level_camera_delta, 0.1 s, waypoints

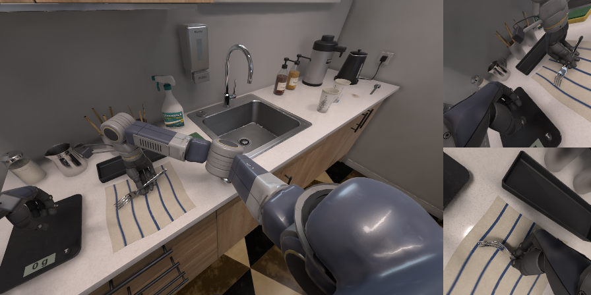R -272 494 331, 30 76 -57, -35 65 67, 0, tips 14 41 125, 22 48 125, 4 50 125, -13 46 121, -27 49 110. L -436 405 192, 0 100 0, 32 0 -95, 22, tips 15 -28 125, 21 -65 125, 4 -65 125, -12 -66 122, -28 -68 109. Base. Camera 513, 0 66 75, 100 0 0

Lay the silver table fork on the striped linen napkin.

R500499501503500502501t500501500i499500500m500501500r501499499l500501500 L500500500500498500499t500500500i500500500m500500500r500500500l500500500 B499500500
